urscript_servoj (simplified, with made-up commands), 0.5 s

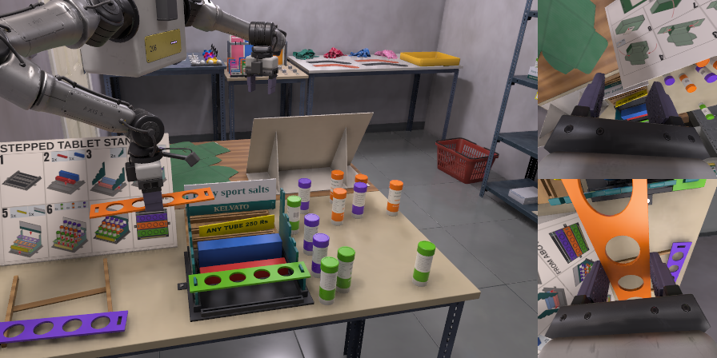R joints 39 90 -84 135 55 -58 21, 249 -399 217, 3 2 -100, 55 -84 0, 58. L joints 58 50 -69 140 74 -103 -13, 329 188 349, 0 0 -100, 99 -13 0, 60. Torso joints 531. Base. Camera 752 -1194 695, -25 87 -42, 96 28 2
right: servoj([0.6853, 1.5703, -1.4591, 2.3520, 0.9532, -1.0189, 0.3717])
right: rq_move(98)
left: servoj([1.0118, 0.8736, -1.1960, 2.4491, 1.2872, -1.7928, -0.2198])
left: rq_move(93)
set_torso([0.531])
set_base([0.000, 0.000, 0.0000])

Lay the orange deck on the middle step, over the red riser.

right: servoj([0.8828, 1.2077, -1.4461, 1.9948, 1.1105, -1.1943, 0.3267])
right: rq_move(120)
left: servoj([1.0107, 0.8743, -1.1961, 2.4488, 1.2864, -1.7917, -0.2208])
set_base([0.000, 0.000, -0.0001])
